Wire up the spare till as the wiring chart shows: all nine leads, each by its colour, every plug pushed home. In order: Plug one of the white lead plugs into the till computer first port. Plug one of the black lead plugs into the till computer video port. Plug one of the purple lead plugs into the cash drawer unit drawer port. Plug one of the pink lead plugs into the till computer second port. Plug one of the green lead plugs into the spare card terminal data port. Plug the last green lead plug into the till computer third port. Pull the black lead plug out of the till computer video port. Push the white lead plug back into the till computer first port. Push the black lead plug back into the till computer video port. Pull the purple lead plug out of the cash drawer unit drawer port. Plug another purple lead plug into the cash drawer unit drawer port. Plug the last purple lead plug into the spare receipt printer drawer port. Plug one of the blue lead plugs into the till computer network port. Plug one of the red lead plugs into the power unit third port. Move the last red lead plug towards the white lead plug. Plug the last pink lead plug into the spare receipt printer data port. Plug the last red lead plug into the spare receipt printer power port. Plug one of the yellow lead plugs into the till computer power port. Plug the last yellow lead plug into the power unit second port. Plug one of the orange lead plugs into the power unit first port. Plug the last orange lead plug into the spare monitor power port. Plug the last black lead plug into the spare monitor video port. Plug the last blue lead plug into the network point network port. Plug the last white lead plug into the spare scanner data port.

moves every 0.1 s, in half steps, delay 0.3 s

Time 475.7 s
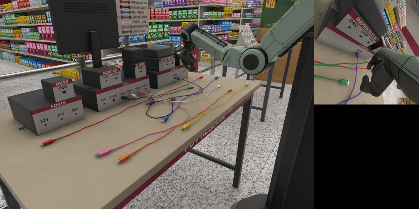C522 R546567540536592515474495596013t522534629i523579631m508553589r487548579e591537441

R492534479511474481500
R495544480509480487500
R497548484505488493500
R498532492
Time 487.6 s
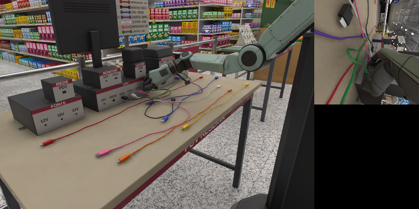C522 R484583513437560549435494424004t522539628i525570632m508554576r486552567e590534445

R505480496t500498500i500501500
R513470489t500496500i499504500
R521462483499502498500t500497500i499505499m500499505r500498505
R523462478498510496500t500499500m500498509r500497508
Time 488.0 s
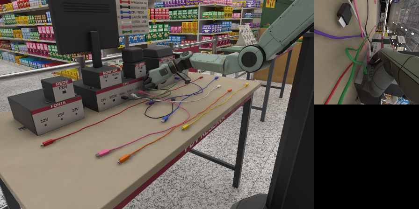C522 R484582513437560549435494424006t522538629i525571632m508554576r486552567e591535444

R524466475495520494500t500502500m500498509r500498509
R518474478491526491500m499500507r500499507
R514482482491530491500m499501505
R511486486489534492500r500500503
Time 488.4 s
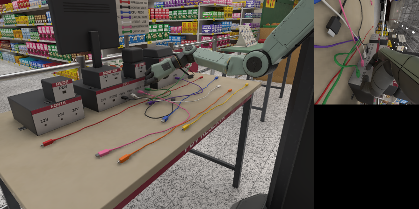C522 R488575510440561551433495426011t522535629i524576631m508552581r487550572e595540439

R511486486488534490500m500500502
R513484485489532492500r500500501
R513486485488532493500
R511488486488534493500
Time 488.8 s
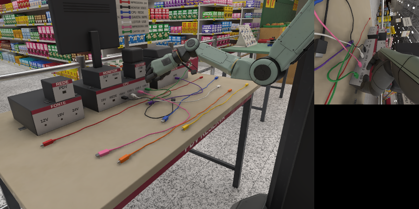C522 R492570506457569558417495444009t522537629i524577631m508552588r487549579e598544431

R511486486488534495500
R512486483487534495500
R513488485487532495500
R512488488488532497500
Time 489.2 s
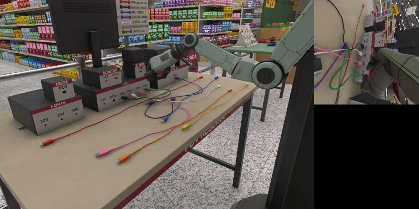C522 R496568503476577560406496467009t522537628i524577631m508552589r487549580e597546427

R511488490486534498500
R511488490486534498500
R513490489486532498500
R513490489487532500500
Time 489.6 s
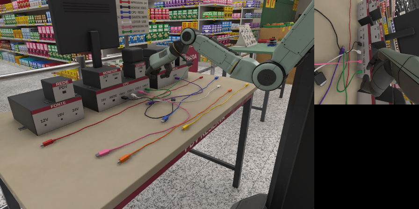C522 R500565500493583555400497492009t522537628i524577631m508552589r487549580e595546424

R514490491487532500500
R514492489486532503500
R514492489486534503500
R515490490487534504500
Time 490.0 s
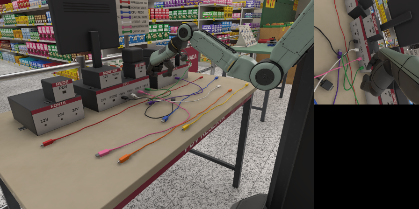C522 R503563498507589545402498519009t522537628i524577631m508552589r487549580e593545423

R515490490487532504500
R515494490487532504500
R515494490489532505500
R517494489489532505500
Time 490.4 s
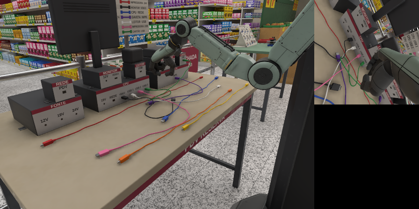C522 R507561495514594532410499543009t522537628i524577631m508552589r487549580e591544423

R518494491490530507500
R511496495494518505500
hold
hold
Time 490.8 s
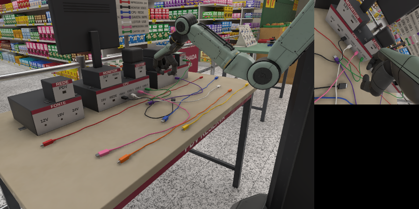C522 R510560492517597519424500564009t522537628i524577631m508552589r487549580e590544423

R498500501499500498500
hold
hold
B501500500
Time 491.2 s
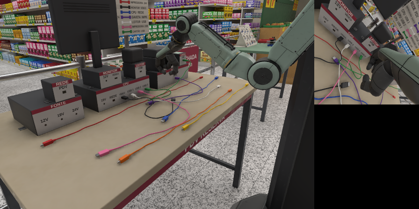C522 R512560491516598515429500570009t522537628i524577631m508552589r487549580e590544423

B508500500
B521500501
B534500503
B543500504
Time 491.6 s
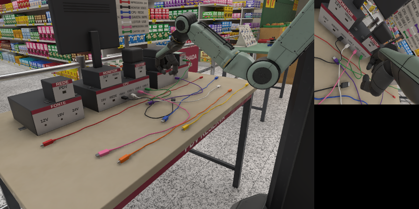C522 R511560491516598515429501571009t522537628i524577631m508552589r487549580e589544423

B547500504
B544500504
B535500503
B523500502
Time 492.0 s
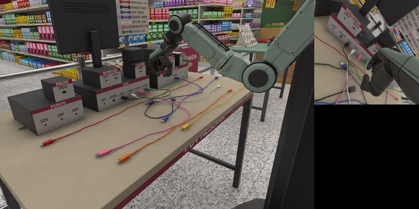C522 R502560480516598515429501570009t522537628i524577631m508552589r487549580e580544412

hold
hold
hold
hold
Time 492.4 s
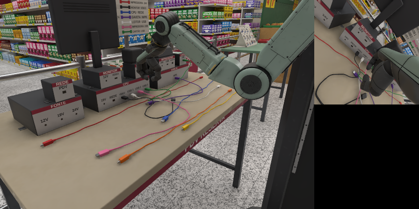C522 R490560467516597515428501569009t522537628i524577631m508552589r487549580e570544400

hold
hold
hold
hold
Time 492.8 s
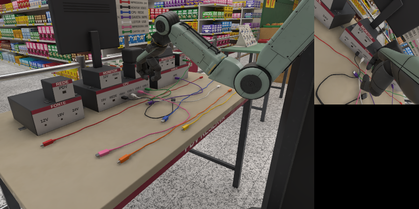C522 R491560467516598515428501569009t522537628i524577631m508552589r487549580e570544400

hold
hold
R497506504495514504500
R498512510491530509500
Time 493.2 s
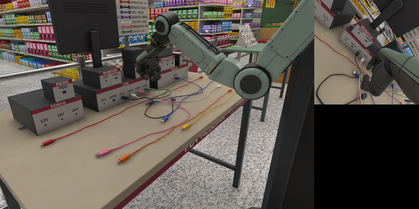C522 R491560467516598515428501569009t522537628i524577631m508552589r487549580e570544400

R498516514490534512500
R497514512492534511500
R496514511492534511500
R496514511493532512500
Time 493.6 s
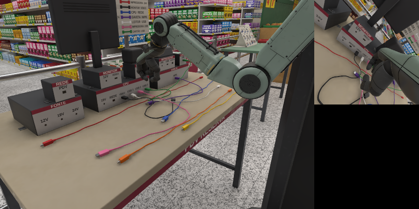C522 R490561468514599510436502577009t522537628i524577631m508552589r487549580e569543400

R498514510495532512500
R498514510495534513500
R496514511495534513500
R496514511495534513500
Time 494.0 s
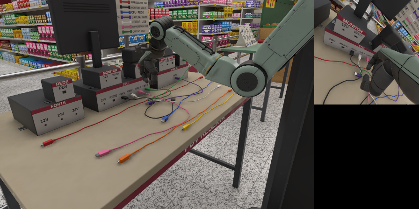C522 R489565470506600500458503591009t522537628i524577631m508552589r487549580e568542402

R495512509498534514500
R495514509498532514500
R495514509500532513500
R496512511500534513500
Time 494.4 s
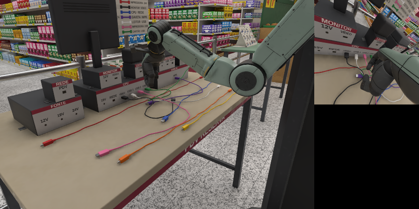C522 R488568472495600495484504599009t522537628i524577631m508552589r487549580e567542402

R494512510500534513500
R493512508503532514500
R493512508503532514500
R495512507504534513500
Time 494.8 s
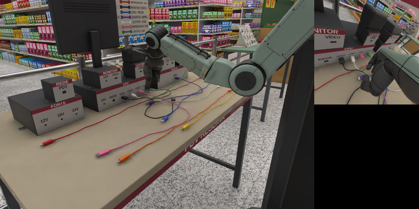C522 R486571475483599497509505599009t522537628i524577631m508552589r487549580e566542402

R493510508504534513500
R493512508504532513500
R491512509506532513500
R490510507506534513500
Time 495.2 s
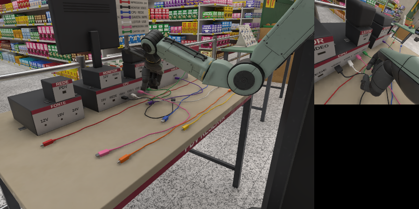C522 R484573477473596505534505594009t522537628i524577631m508552589r487549580e564541401

R490508507508534512500
R488510508508532512500
R486512511506528508500
R483510515505520506500
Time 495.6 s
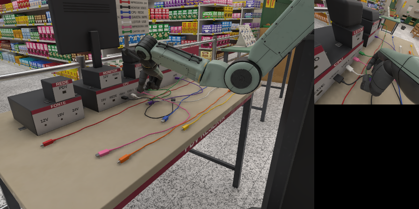C522 R482576479465592516556507582009t522537628i524577631m508552589r487549580e561539401

R489506510504510503500
hold
hold
hold
